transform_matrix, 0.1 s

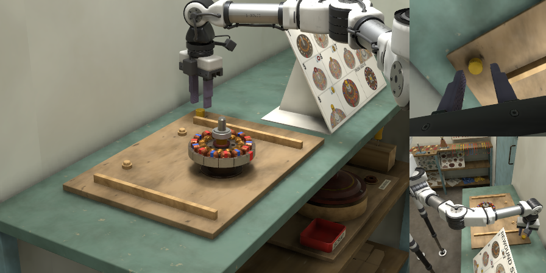R 839 -230 58, -1 1 -100, -96 27 1, 38. Base. Camera -21 1125 656, 49 -78 -40, -85 -53 0
matrix: -0.272 -0.962 -0.008 0.839 -0.962 0.272 0.007 -0.230 -0.005 0.009 -1.000 0.058; gripper: 0.038
base: 0.000 0.000 0.000

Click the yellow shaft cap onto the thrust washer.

matrix: -0.271 -0.963 -0.001 0.840 -0.963 0.271 0.003 -0.230 -0.003 0.002 -1.000 0.057
